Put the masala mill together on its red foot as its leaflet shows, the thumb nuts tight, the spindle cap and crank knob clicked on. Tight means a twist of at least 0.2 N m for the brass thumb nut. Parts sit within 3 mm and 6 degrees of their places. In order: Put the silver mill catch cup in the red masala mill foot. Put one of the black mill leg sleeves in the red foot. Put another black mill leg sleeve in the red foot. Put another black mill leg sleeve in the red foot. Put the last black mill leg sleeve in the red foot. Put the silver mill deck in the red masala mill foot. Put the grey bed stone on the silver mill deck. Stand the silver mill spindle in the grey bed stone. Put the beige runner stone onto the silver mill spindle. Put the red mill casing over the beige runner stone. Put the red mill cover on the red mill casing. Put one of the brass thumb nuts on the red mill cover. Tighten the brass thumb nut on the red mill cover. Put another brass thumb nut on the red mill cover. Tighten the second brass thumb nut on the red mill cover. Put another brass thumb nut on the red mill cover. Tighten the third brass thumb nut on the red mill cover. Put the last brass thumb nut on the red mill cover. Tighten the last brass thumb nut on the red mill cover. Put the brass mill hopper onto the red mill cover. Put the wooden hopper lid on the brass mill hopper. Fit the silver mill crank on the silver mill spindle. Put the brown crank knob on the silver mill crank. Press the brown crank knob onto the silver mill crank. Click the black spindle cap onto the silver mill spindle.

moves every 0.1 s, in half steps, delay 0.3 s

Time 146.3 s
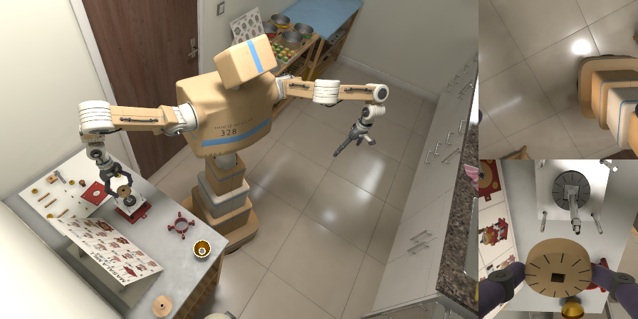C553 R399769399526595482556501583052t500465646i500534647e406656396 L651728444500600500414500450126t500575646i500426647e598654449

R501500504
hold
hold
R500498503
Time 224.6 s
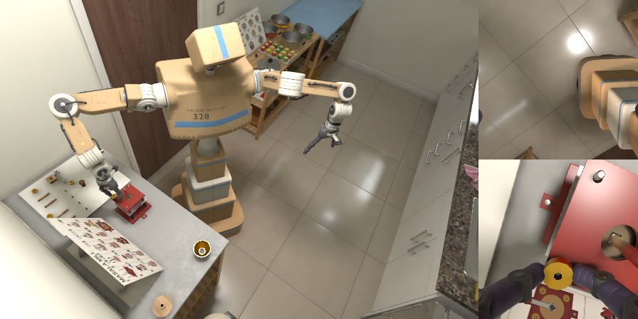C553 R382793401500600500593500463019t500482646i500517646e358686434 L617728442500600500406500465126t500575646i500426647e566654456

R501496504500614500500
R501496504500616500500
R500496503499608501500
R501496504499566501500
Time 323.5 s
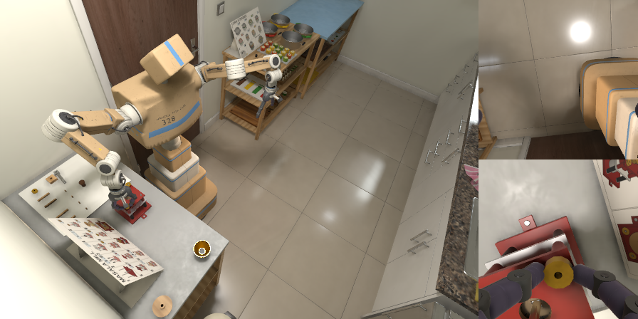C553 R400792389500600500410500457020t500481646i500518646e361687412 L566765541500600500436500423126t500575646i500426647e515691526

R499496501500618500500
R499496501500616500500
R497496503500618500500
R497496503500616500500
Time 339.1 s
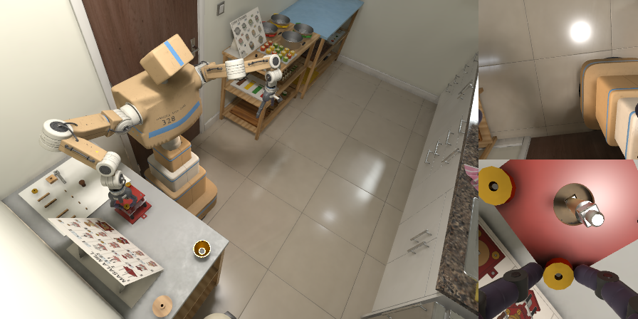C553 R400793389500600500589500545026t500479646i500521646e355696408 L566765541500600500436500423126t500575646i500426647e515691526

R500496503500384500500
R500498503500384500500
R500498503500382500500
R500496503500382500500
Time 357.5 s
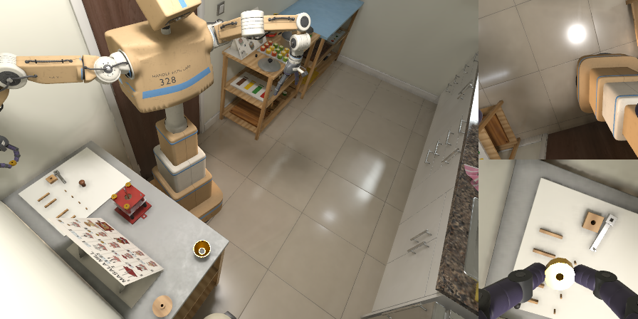C553 R281760418500600500529500596020t500483646i500519646e324653440 L579703514500600500424500436126t500575646i500426647e527629511

R609504494500478497500
R609506494501478499500
R608504493500476500500
R609504494500476500500
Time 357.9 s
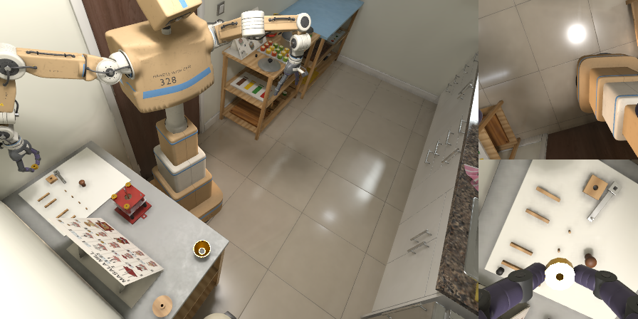C553 R305762416499600500513500599020t500483646i500519646e328643439 L580703514500600500424500435126t500575646i500426647e527629510

R609504494500476497500
R606506494500474497500
R606506494501474499500
R608504493501476499500
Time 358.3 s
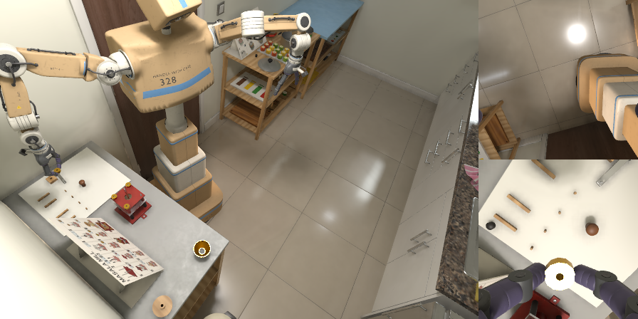C553 R329764414499600500495500600020t500483646i500519646e331641435 L579703514500600500424500435126t500575646i500426647e527629510

R608504493499476499500
R608506496500474500500
R609506494500474500500
R609506494500476500500
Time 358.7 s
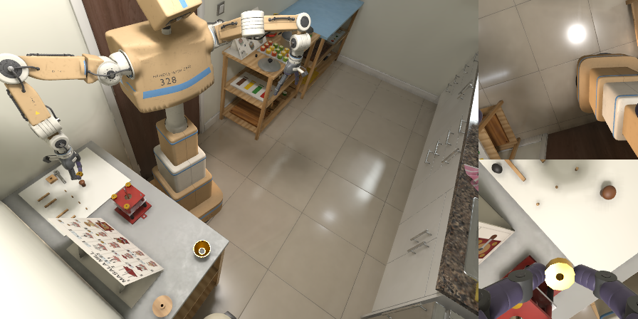C553 R352765411500600500476500597020t500483646i500519646e333646430 L579703514500600500424500435126t500575646i500426647e527629510

R603504494500478500500
R589502494500482500500
R572502497500486500500e550594471
R569504499500486500500e560560464
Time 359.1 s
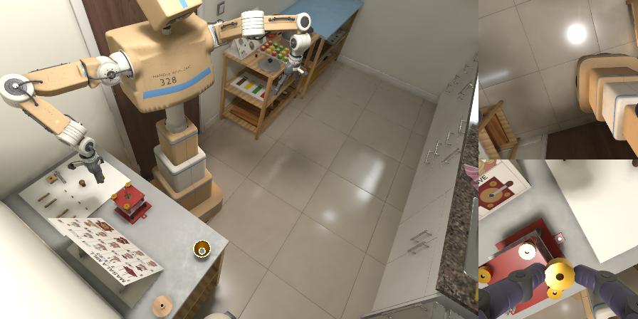C553 R376767410500600500458500591020t500483646i500519646e335664422 L580703514500600500424500435126t500575646i500426647e527628510

R568504498499486501500e567528457
R569506497499486501500e573516457
R561522497499486501500e567516465
R550542499499488501500t500511497i500482493e557520475
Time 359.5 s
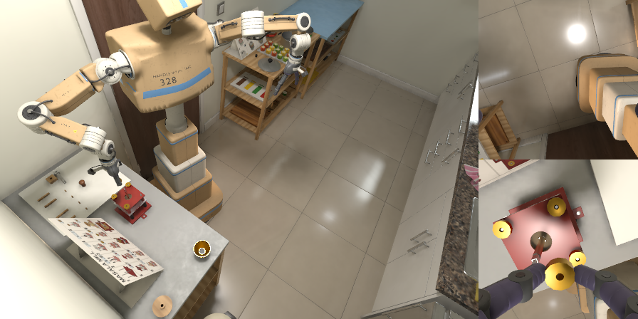C553 R394769408501600501447500585020t500483646i500519646e344684415 L579703514500600500424500436126t500575646i500426647e527628510

R541552499499490499500e548520484
R533550499499490499500e540520489
R520532500e526516495
R508514503499498499500
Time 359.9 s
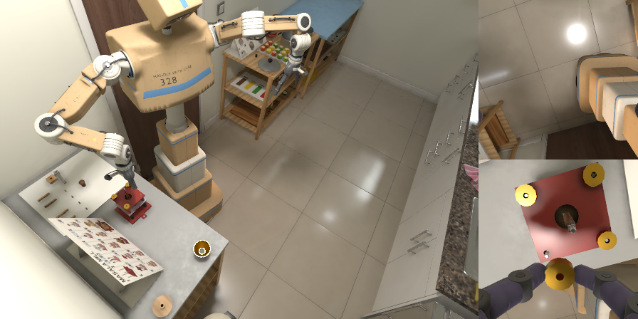C553 R407775407499600500439499579020t500483646i500519646e358688408 L580703514500600500424500435126t500575646i500426647e527628510

hold
hold
hold
R500498503
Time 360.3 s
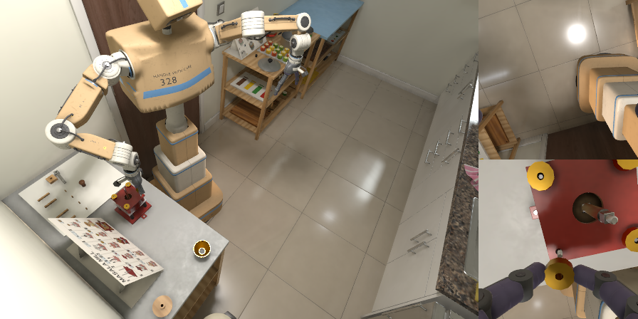C553 R412783406500600500435500576020t500482646i500519646e364691406 L580703514500600500424500435126t500575646i500426647e526628510

R500500503
R499502504
R499504504
R500506503
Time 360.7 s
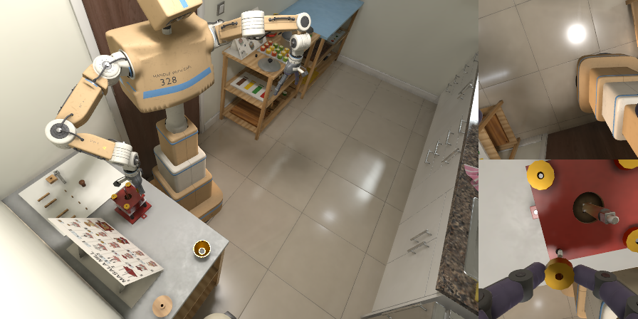C553 R412783406500600500435500576020t500482646i500519646e364691407 L580703514500600500424500435126t500575646i500426647e527628510

R500508503
R500508503 L500498503
R500508503
R500506503
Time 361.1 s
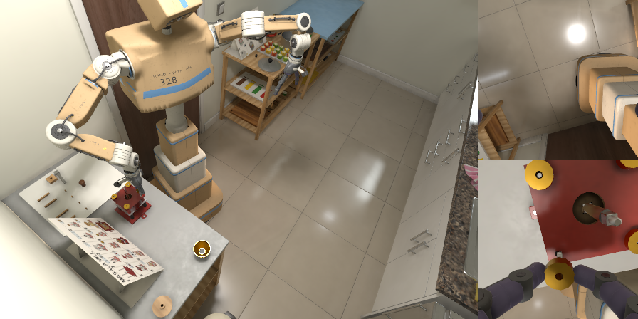C553 R412785406500600500435500576020t500482646i500519646e364692407 L580703514500600500424500435126t500575646i500426647e527628510

R500506503
R500508503
R499508504
R499508504
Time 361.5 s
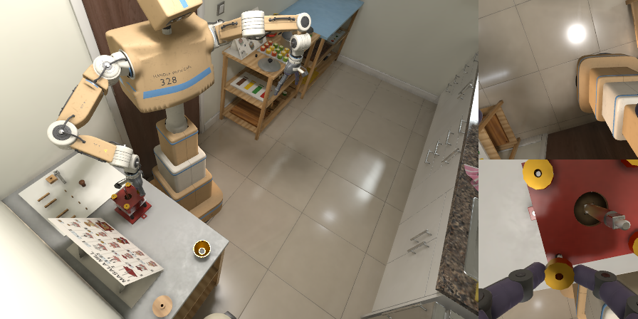C553 R412787406500600500435500576020t500482646i500519646e364693407 L580703514500600500424500436126t500575646i500426647e527628510

R500508503
R499506501
R499506501
R500506503
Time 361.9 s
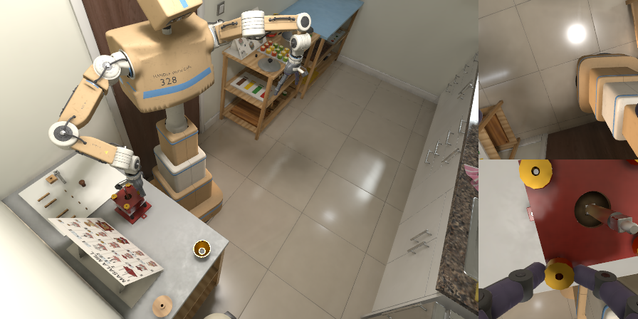C553 R412789407500600500435500576020t500482646i500519646e365694407 L580703514500600500424500435126t500575646i500426647e527628510

R500504503
R500500503
hold
hold
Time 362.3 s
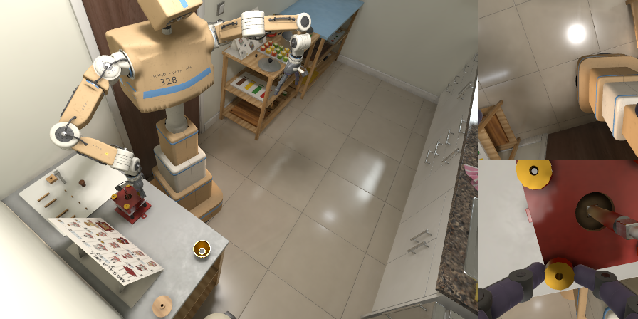C553 R412792406500600500435500576020t500482646i500519646e365695408 L580703514500600500424500435126t500575646i500426647e527628510

R500496503500520500500
R500496503500542500500i500484494
R500498503500566500500
R500496503500586500500
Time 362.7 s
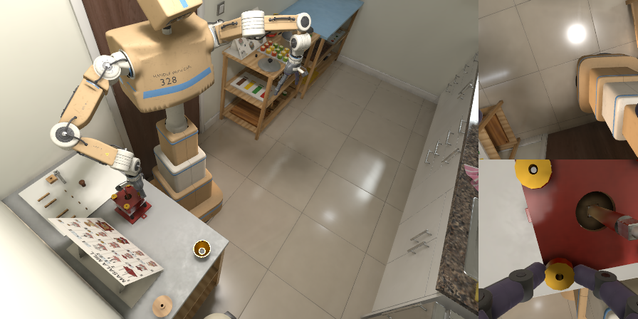C553 R412792406500600500437500577020t500483646i500519646e365696408 L580703514500600500424500435126t500575646i500426647e527628510

R500496503500596500500
R501496504500600500500
R501496504500596500500
R501496504500598500500
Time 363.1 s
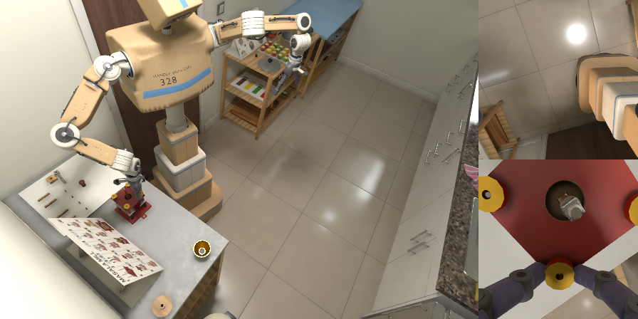C553 R412792406500600500487500599020t500483646i500519646e365697408 L580703514500600500424500435126t500575646i500426647e527628510

R501494504500596500500
R501494504500592500500e504502499
R501496504500558500500
hold
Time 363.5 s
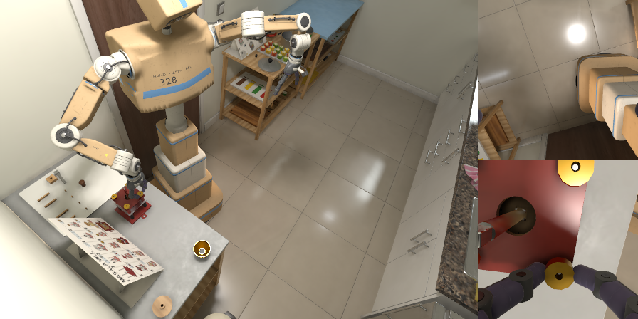C553 R412792407500600500557500582020t500483646i500519646e364699409 L579703514500600500424500435126t500575646i500426647e527628510

R501494504500502500500
hold
Rt500511495i500486494
R500496503500500500500
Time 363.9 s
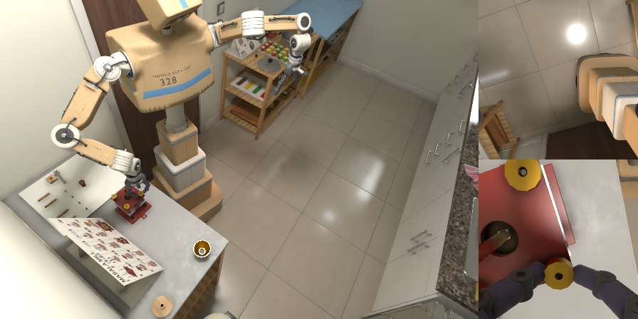C553 R411792407499600500582500558020t500482647i500518646e364699409 L580703514500600500424500435126t500575646i500426647e527628510

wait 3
R501494504500494500500t500510497i500488496
R501494504500480500500t500504499i500495499
R501496504500442500500t500499500i500501500
R501496504500406500500t500498500i500502500
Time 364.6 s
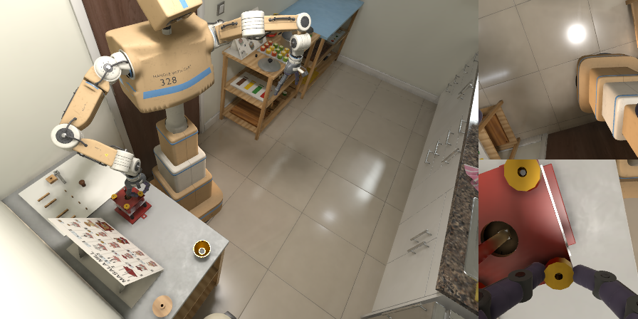C553 R412792407499600500581500558020t500482646i500518646e364699409 L580703514500600500424500435126t500575646i500426647e527628510

R500496503500386500500
R500496503500386500500t500500499
R500496503500382500500i500499499
R499498501500386500500t500499500i500499500
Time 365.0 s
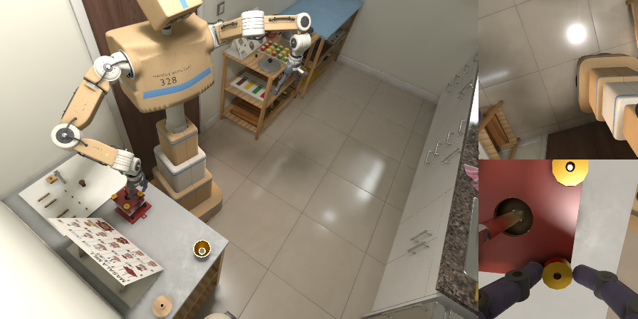C553 R412792407499600500542500591025t500479647i500520646e365698409 L580703514500600500424500435126t500575646i500426647e527628510

R499498501500384500500t500499500
R500496503500386500500
R500496503500384500500
R500496503500384500500e504488493
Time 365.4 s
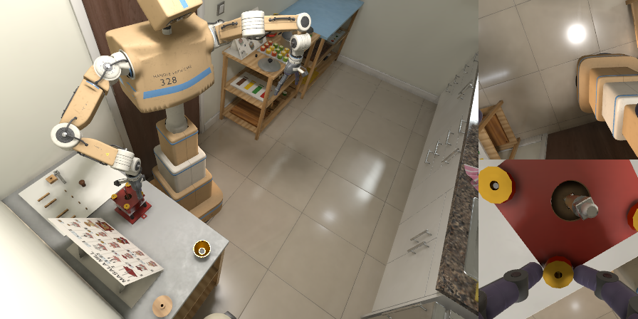C553 R412792407499600500457500590025t500479646i500520646e365697408 L580703514500600500424500435126t500575646i500426647e527628510

R500498503500382500500
R500498503500382500500
R500496503501386499500
R500496503501384499500
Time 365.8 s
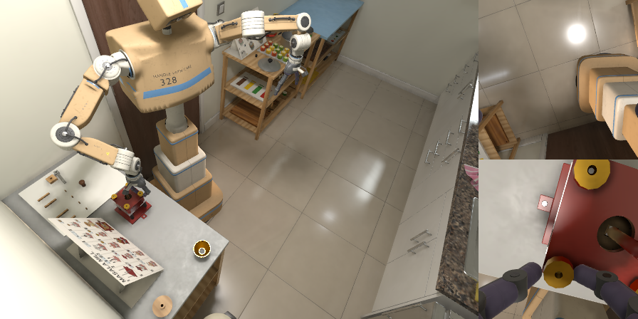C553 R412792407500600500403500524026t500478646i500520646e365695407 L580703514500600500424500435126t500575646i500426647e527628510

R500496503499384499500
R500498503500394500500
R500496503500432500500
R500496503
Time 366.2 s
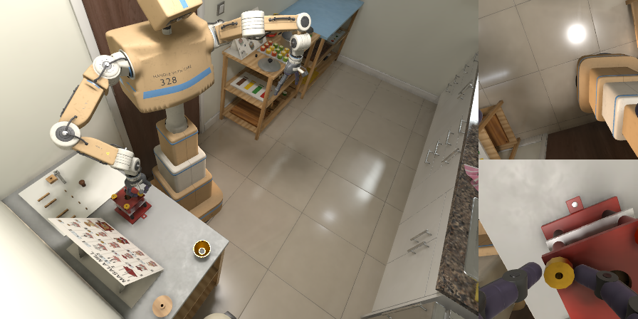C553 R412792407500600500420500440026t500478646i500520646e366693406 L580703514500600500424500435126t500575646i500426647e527628510

hold
Ri500499499
hold
R500498503500504500500t500505500i500501500
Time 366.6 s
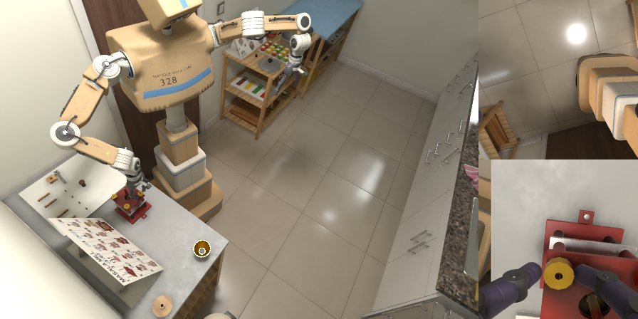C553 R412792407500600500450500413026t500478646i500521646e366692406 L580703514500600500424500435126t500575646i500426647e527628510

R500498503500508500500
R500496503500534500500t500505500i500501501
R500496503500578500500t500503499i500497500e504500499
R499498501500608500500t500506497i500490497
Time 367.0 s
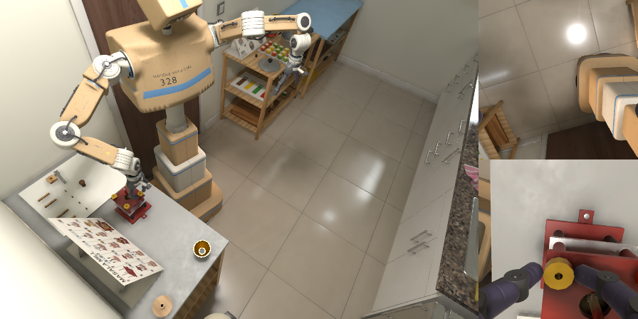C553 R412792407500600500448500414025t500480646i500521646e366692406 L580703514500600500424500435126t500575646i500426647e527628510

R499498501499616501500t500510496i500485495
R499496501499614501500i500486495
R500496503500618500500t500511496i500486495
R500496503500618500500
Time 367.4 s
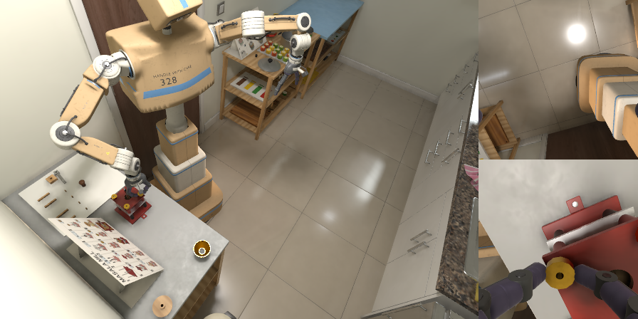C553 R412792407500600500409501459020t500482646i500519646e366693406 L580703514500600500424500435126t500575646i500426647e527628510

R500496503500616500500
R499498504500616500500
R499496504499616501500
R499496504499616501500
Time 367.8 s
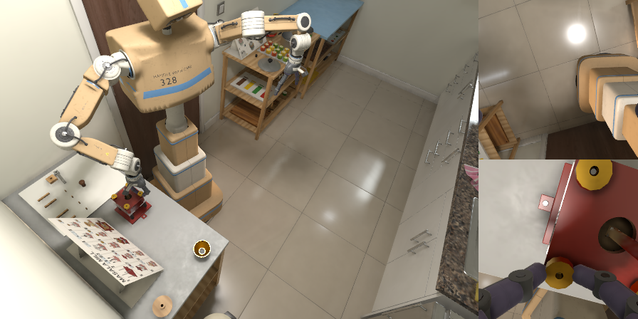C553 R412792407500600500411500545019t500483646i500519646e365695407 L580703514500600500424500435126t500575646i500426647e527628510

R501498504500616500500
R501498504500614500500e506504500
R501496504500616500500
R501496504500614500500
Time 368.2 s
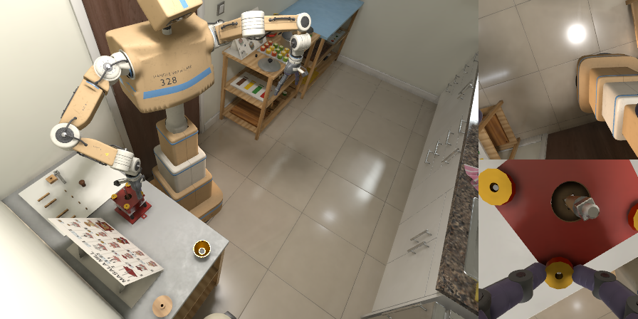C553 R412792407500600500477500597019t500483646i500518646e364697408 L580703514500600500424500435126t500575646i500426647e527628510

R501496504500616500500
R501496504500590500500
R501496504500542500500
hold
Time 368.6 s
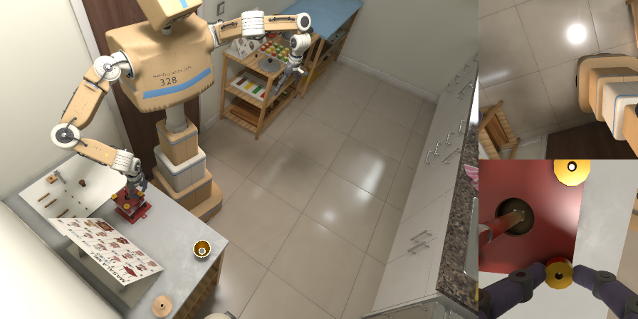C553 R412792407499600500561500580019t500483646i500518646e364698409 L579703514500600500424500436126t500575646i500426647e527628510

hold
R501496504500494500500t500508497i500490497
R501496504500482500500t500503499i500496499
R501496504500442500500t500499500i500501500
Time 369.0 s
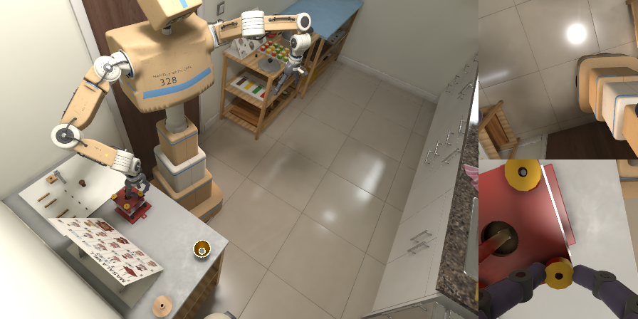C553 R411792407499600500582501558019t500483646i500518646e364699410 L580703514500600500424500435126t500575646i500426647e527628510

R501496504501404499500t500498500i500502500
R500498503501386499500i500502500
R501498501499384499500
R501496501499384499500
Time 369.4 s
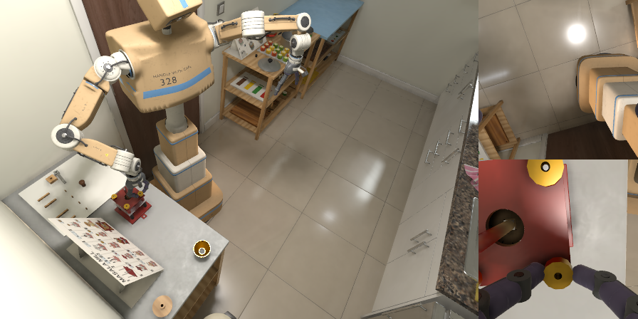C553 R412792407499600500561500580022t500481646i500519646e364699409 L580703514500600500424500435126t500575646i500426647e527628510

R500496503500384500500i500499500
R499498504500384500500t500499500i500499500e509488492
R500496503500386500500
R499496501499382499500
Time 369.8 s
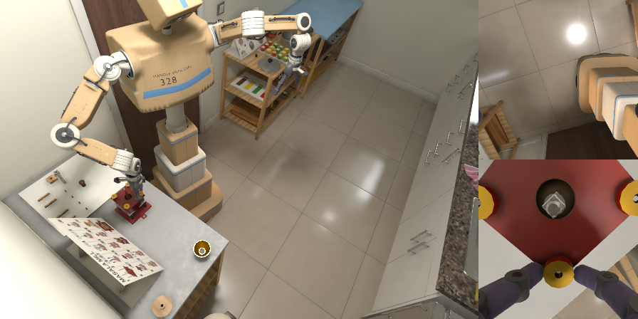C553 R412792407500600500477500597024t500480646i500520646e364697409 L580703514500600500424500435126t500575646i500426647e527628510

R500498503499386499500
R500498503500382500500
R500496503500384500500
R500496503499386499500
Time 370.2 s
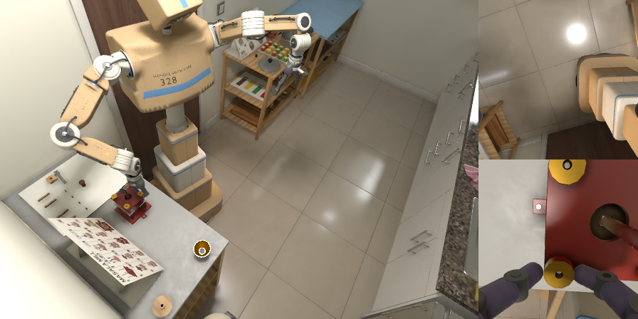C553 R412792407500600500411500545025t500479646i500520646e365695407 L580703514500600500424500435126t500575646i500426647e527628510

R500496503500384500500
R501496501500384500500
R500498503500392500500
R500498503500432500500
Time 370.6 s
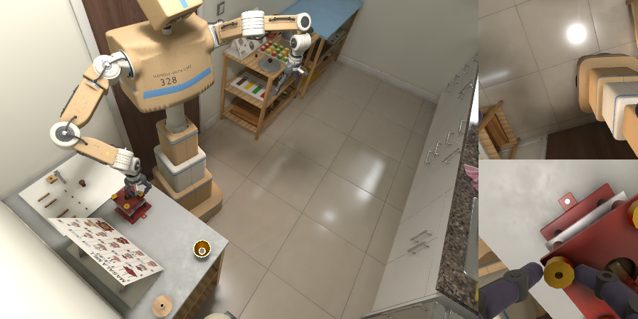C553 R412792407500600500408500460025t500479646i500520646e365694407 L580703514500600500424500436126t500575646i500426647e527628510

R500496503
hold
hold
hold
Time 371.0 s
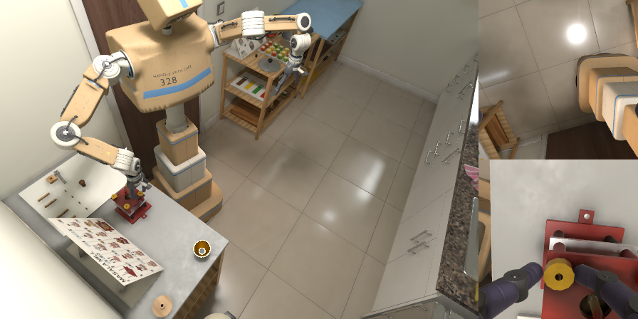C553 R412792407500600500450500413025t500479646i500520646e366692406 L580703514500600500424500435126t500575646i500426647e527628510

R500498503500506500500t500505500i500501500
R500498503500518500500
R500496503500556500500t500505500
R499496501497596500500t500502499i500496499e500502500
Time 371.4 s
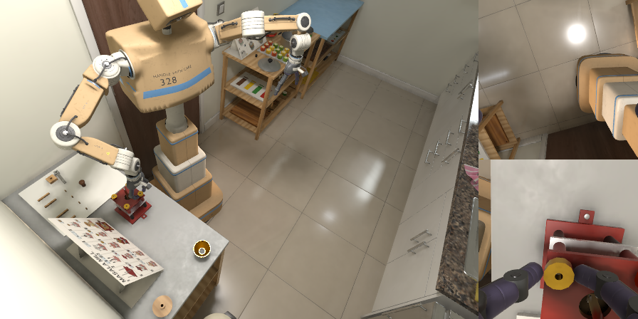C553 R412792407500600500449500414025t500479646i500520646e366692406 L580703514500600500424500435126t500575646i500426647e527628510

R499498501497614500500t500505497i500490497
R499498501500616500500t500510496i500484495
R499496501500616500500t500511496
R500496503500616500500
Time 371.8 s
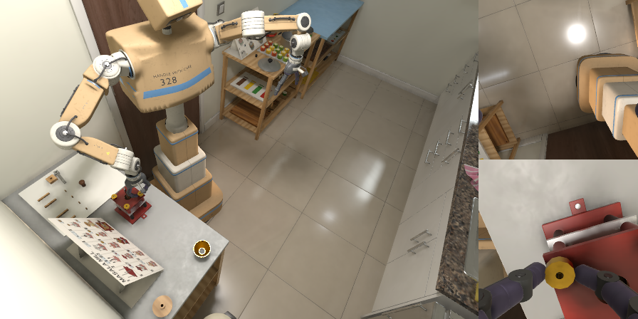C553 R412792407500600500414500450022t500482646i500520646e366693406 L580703514500600500424500435126t500575646i500426647e527628510

R500498503500614500500t500511496
R500496503500616500500
R500496503500616500500i500486495
R500498503500614500500
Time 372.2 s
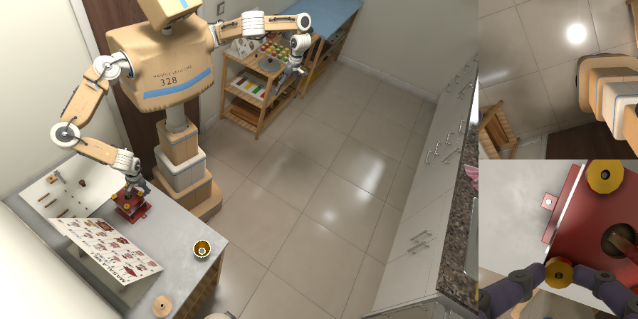C553 R412792407500600500406500535019t500483646i500518646e365695407 L580703514500600500424500435126t500575646i500426647e527628510

R500496503500614500500
R499496504500618500500e506504500
R499498504500618500500
R500496503500616500500
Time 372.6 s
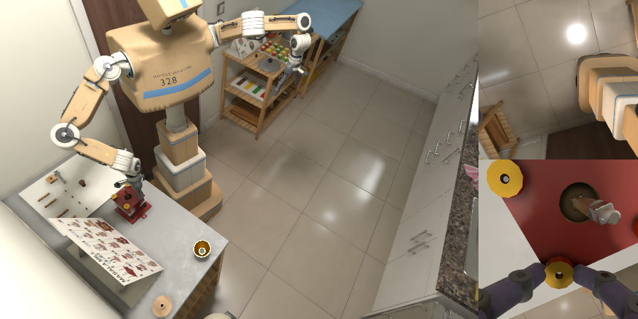C553 R412792407500600500466500594019t500483646i500518646e364697408 L580703514500600500424500435126t500575646i500426647e527628510

R501496504500616500500
R501498504500606500500
R501496504500566500500
R501496504
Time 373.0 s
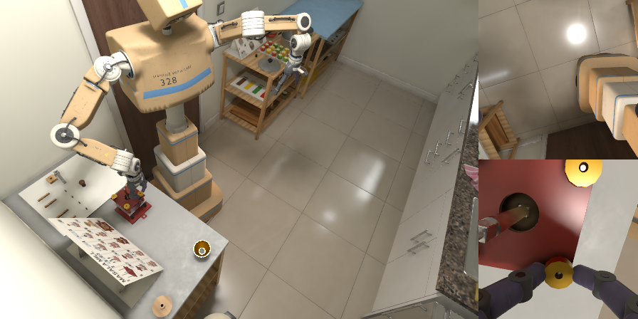C553 R412792407500600500552500585019t500482646i500518646e364698409 L580703514500600500424500435126t500575646i500426647e527628510

hold
hold
R501496504500494500500t500508497i500490496
R501496504500480500500t500503499i500496499
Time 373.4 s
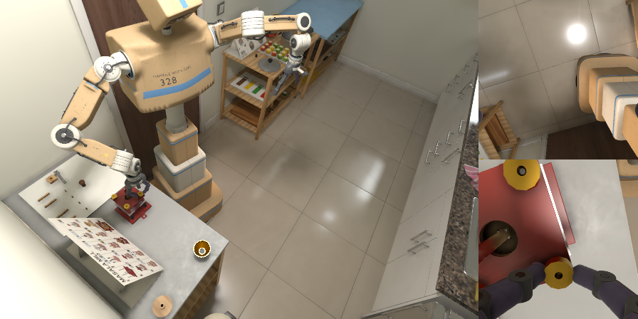C553 R412792407500600500582500558019t500482646i500518646e364699410 L580703514500600500424500436126t500575646i500426647e527628510

R501496504500442500500t500499500i500501500
R500496503500404500500t500498500i500503500
R500498503500388500500
R500498503500384500500
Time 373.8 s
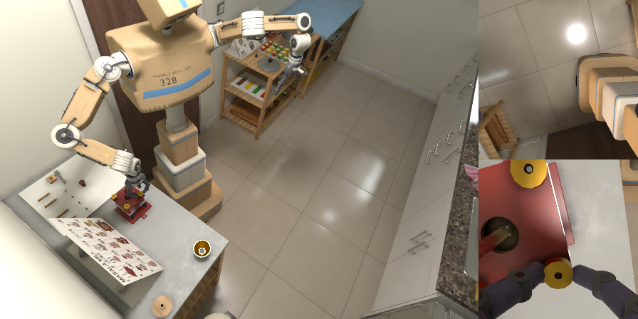C553 R412792407500600500574500567020t500481646i500518646e364699410 L580703514500600500424500435126t500575646i500426647e527628510

R500496503500382500500
R500496503500382500500i500499500
R500498503500384500500t500499500e509488492
R500496503499386499500
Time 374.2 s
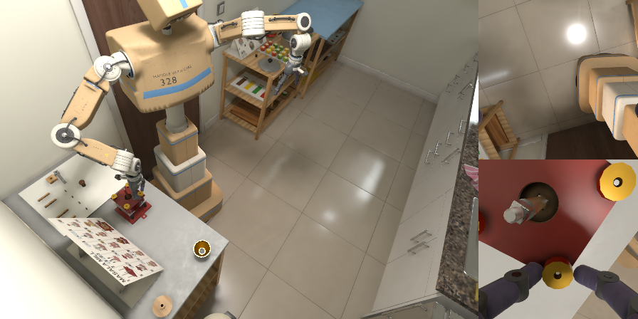C553 R412792407500600500500500600025t500479646i500521646e364698409 L580703514500600500424500435126t500575646i500426647e527628510

R499496501499384499500
R499498501500384500500
R500498503500382500500i500500501
R500496503500384500500
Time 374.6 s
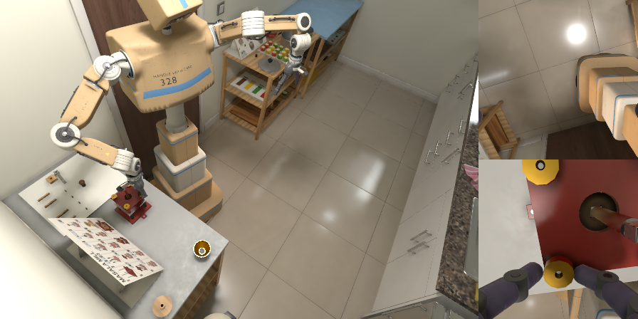C553 R412792407500600500423500564025t500479646i500520646e365696408 L580703514500600500424500435126t500575646i500426647e527628510

R500496503499384499500
R499498504500386500500
R500496503500382500500
R500496503500392500500i500500499
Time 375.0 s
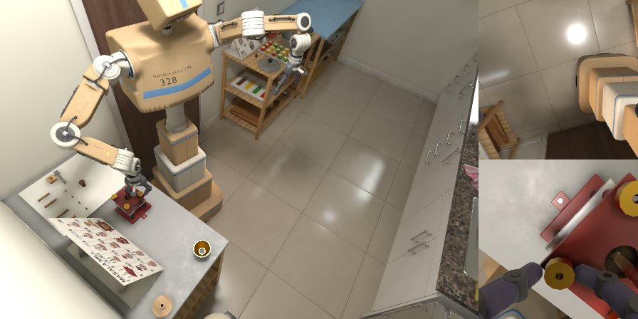C553 R412792407500600500402500481026t500478646i500521647e366694407 L580703514500600500424500435126t500575646i500426647e527628510

R500496503500434500500
hold
R500498503500496500500
Re507494496
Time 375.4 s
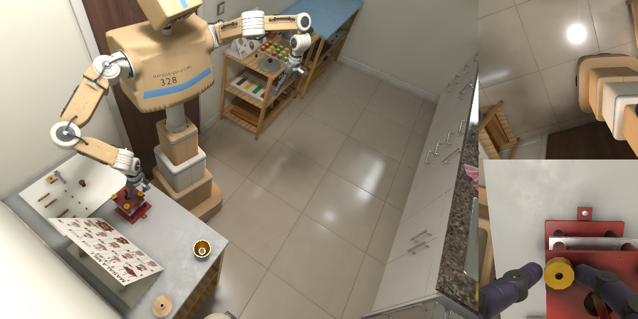C553 R412792407500600500446500416026t500478646i500521646e366693406 L580703514500600500424500435126t500575646i500426647e527628510

hold
hold
hold
R499496501500506500500t500505500i500496501
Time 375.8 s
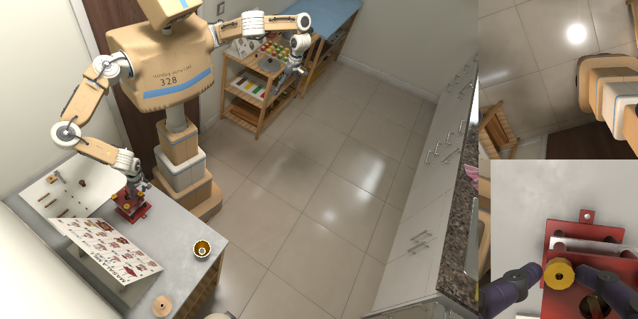C553 R412792407500600500450500413026t500478646i500521646e367692406 L580703514500600500424500435126t500575646i500426647e527628510

R499496501500520500500
R499498504500558500500t500505500i500496500
R499498504500594500500t500502499i500497499
R500498503497612500500t500506497i500490496
